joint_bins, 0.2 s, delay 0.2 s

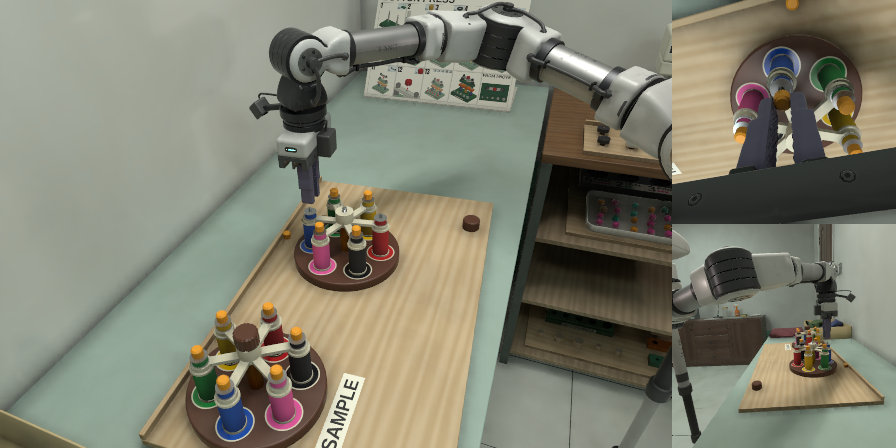R joints 31 101 -86 88 -79 94 -129, 778 140 137, 0 0 -100, 14 -99 0, 13. Torso joints 523. Base. Camera 406 742 576, 39 -71 -58, -89 -45 -5

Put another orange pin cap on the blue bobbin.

128 128 128 128 128 128 128 0 128 128 128 128
